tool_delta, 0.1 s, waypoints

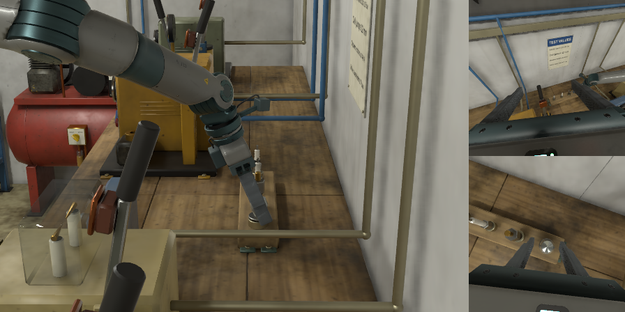R 45 548 1183, 36 93 8, 18 1 -98, 66. L -198 45 1569, 82 50 -27, -27 -8 -96, 128. Camera 612, 0 35 94, 100 1 0

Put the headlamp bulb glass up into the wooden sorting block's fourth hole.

R504500482499500499500 L500500500500500500500
